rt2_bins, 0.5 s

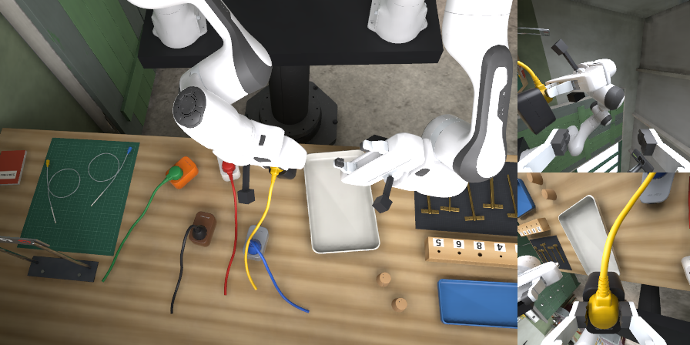R 682 -7 225, -3 46 -89, -26 -86 -43, 33. L 683 156 273, 0 -87 50, -1 50 87, 76. Camera 1069 50 1083, -39 -10 -92, -4 100 -9

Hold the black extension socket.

0 134 151 178 190 124 168 182 128 128 128 128 128 128 13
